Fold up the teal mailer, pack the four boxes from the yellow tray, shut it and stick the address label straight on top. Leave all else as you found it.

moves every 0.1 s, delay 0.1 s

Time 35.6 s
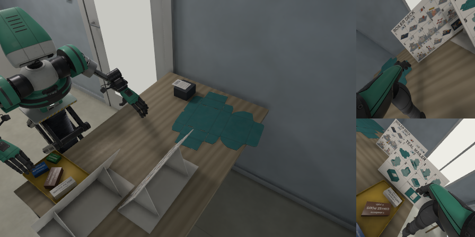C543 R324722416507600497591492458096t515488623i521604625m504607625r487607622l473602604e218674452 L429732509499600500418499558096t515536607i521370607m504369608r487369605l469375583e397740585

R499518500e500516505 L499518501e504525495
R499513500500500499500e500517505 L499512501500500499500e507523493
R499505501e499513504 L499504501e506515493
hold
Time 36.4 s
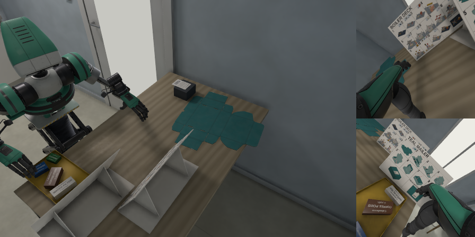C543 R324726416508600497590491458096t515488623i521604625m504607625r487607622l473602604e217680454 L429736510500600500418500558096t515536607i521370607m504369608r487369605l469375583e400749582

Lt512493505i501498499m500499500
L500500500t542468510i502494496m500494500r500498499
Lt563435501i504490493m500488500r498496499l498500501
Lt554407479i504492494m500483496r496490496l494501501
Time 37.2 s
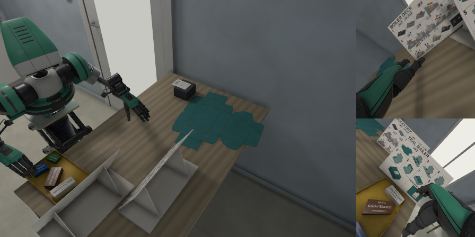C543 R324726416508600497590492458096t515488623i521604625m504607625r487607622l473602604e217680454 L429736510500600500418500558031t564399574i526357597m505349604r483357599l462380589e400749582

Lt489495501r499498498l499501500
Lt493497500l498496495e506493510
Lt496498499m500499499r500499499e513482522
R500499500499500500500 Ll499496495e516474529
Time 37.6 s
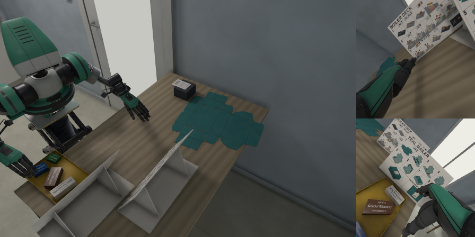C543 R324726416508600497590492458096t515488623i521604625m504607625r487607622l473602604e217680454 L429736509500600501418500558029t556396574i527357597m504347602r482356598l460379588e402745586

L500500501499500500500e515470529
Ll500501500e513469527
L500500500l500498497e512468524
Le510468521
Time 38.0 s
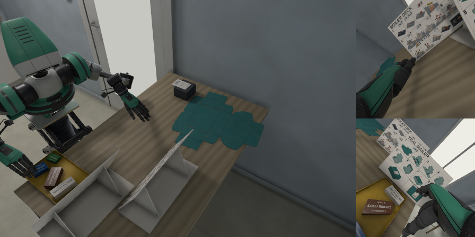C543 R324726416508600496590491458096t515488623i521604625m504607625r487607622l473602604e217680454 L429736509500600500418500558029t555396574i527357597m504347602r482355597l461380589e408733597

Le506477515
hold
hold
hold
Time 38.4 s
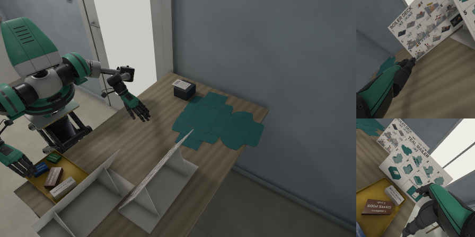C543 R324726416508600496590491458096t515488623i521604625m504607625r487607622l473602604e217680454 L429736510500600500418500558029t555396574i527357597m504347602r482355597l461380588e410727600

L506501496494497505500
L511502492489495509500
L514503490486494512500
L515503489485493511500
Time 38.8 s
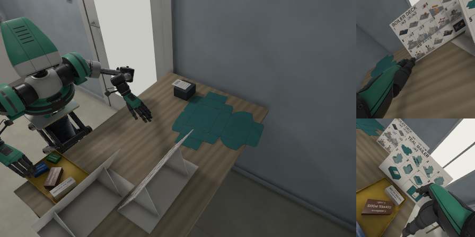C543 R324726416508600496590491458096t515488623i521604625m504607625r487607622l473602604e217680454 L432737506490599488416498554029t556396574i527357597m504347602r482355597l461380588e409729601

L515504489485493511500
L515504490484493510500
L515503490484493510500
L515503490484493510500
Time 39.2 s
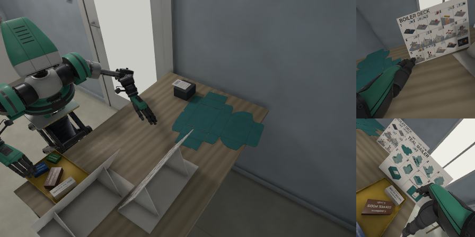C543 R324726416508600496590491458096t515488623i521604625m504607625r487607622l473602604e217680454 L438738501477591465411495546029t556396574i527357597m504347602r482355597l461379588e406733602

L515503489484493509500
L515503489484492509500
L515503490484492508500
L515503490484492508500e492511501
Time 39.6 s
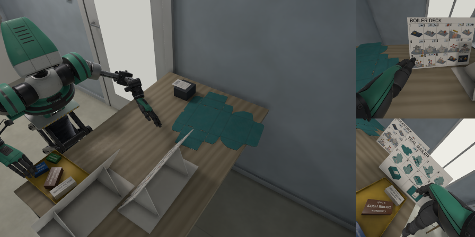C543 R324726416508600496590491458096t515488623i521604625m504607625r487607622l473602604e217680454 L444739496470577444408492538029t556396574i527357597m504347602r482355597l461379588e404739602

L515504490484492508500
L516503490483492508500
L516504490483492507500
L517504490483492506500
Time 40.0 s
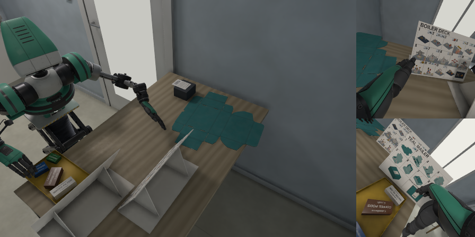C543 R324726416508600496590491458096t515488623i521604625m504607625r487607622l473602604e217680454 L451739490470556423405489529029t556396574i527357597m504347602r482355597l461379588e400744601

L520505488484492506500
L523505486484492506500
L528505482485492505500
L531505480488494504500
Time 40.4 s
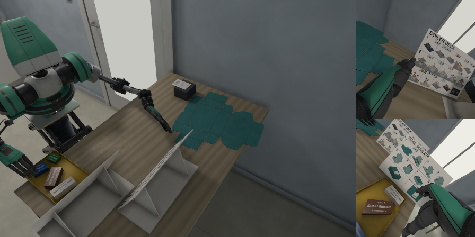C543 R324726416508600496590491458096t515488623i521604625m504607625r487607622l473602604e217680454 L460741484474537411404487523029t555396574i527357597m504347602r482355597l461379588e397750595

L531505479493496502500
L531504480
L530503481499499500500
L528502482
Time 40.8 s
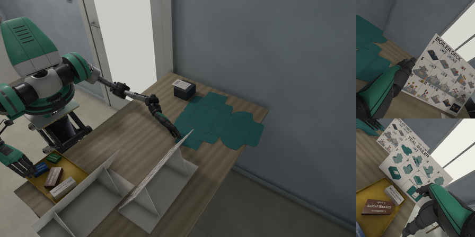C543 R324726416508600496590491458096t515488623i521604625m504607625r487607622l473602604e217680454 L474742475475530408403486521029t555396574i527357597m504347602r482355597l461379588e400748582

L517502489
Ll500501500
L500499500
L500499500l500501500
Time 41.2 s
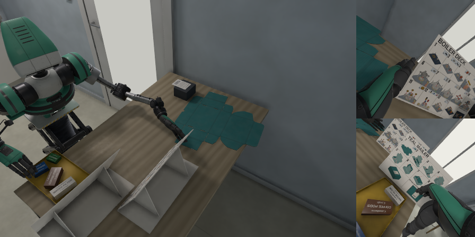C543 R324726416508600496590491458096t515488623i521604625m504607625r487607622l473602604e217680454 L477743473476530408403486521029t555396574i527357597m504347602r482355597l461381590e402746577

Ll499496495
L499500499
L495501495
L491502490
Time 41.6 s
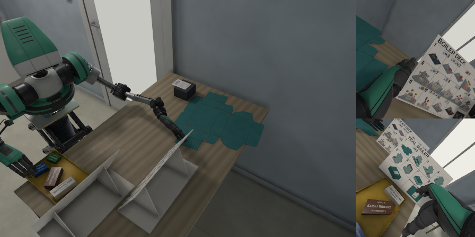C543 R324726416508600496590491458096t515488623i521604625m504607625r487607622l473602604e217680454 L476743472476530408403486521029t555396574i527357597m504347602r482355597l461380589e402746577

L488502487500499500500
L488502486
L488502483
L488501480
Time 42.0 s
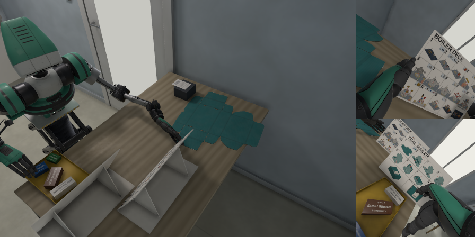C543 R324726416508600496590491458096t515488623i521604625m504607625r487607622l473602604e217680454 L471744466477531408403486520029t555396574i527357597m504347602r482355597l461380588e400748574

L488500478
L488500476
L488499475i500501502
L487499475
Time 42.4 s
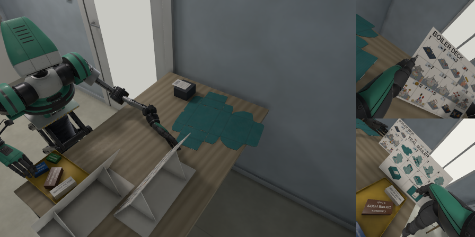C543 R324726416508600496590491458096t515488623i521604625m504607625r487607622l473602604e217680454 L466744455477530408403486520030t556396574i526355595m504347602r482355597l461379588e399748568

L488500476
L488500476i500501501
L488499475
L488500475i501500500e498496485
